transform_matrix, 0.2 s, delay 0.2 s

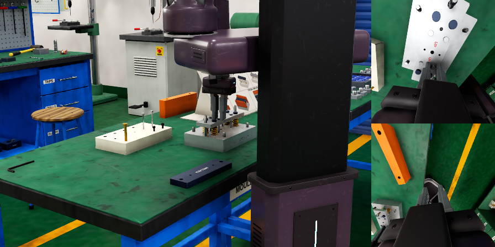R 329 -453 179, 1 0 -100, -63 -78 -1, 26. L 341 -29 95, 1 1 -100, -76 -65 -1, 16. Base. Camera -1123 713 487, 89 -38 -25, -40 -92 -2
right matrix: 0.777 -0.629 0.006 0.329 -0.629 -0.777 0.003 -0.453 0.003 -0.007 -1.000 0.179; gripper: 0.026
left matrix: 0.648 -0.762 0.009 0.341 -0.762 -0.648 0.008 -0.029 0.000 -0.012 -1.000 0.095; gripper: 0.016
base: 0.000 0.000 0.000

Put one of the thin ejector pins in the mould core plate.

right matrix: 0.777 -0.629 0.007 0.329 -0.629 -0.777 0.003 -0.453 0.004 -0.006 -1.000 0.179
left matrix: 0.648 -0.761 0.009 0.351 -0.762 -0.648 0.008 -0.021 -0.001 -0.012 -1.000 0.122; gripper: 0.022
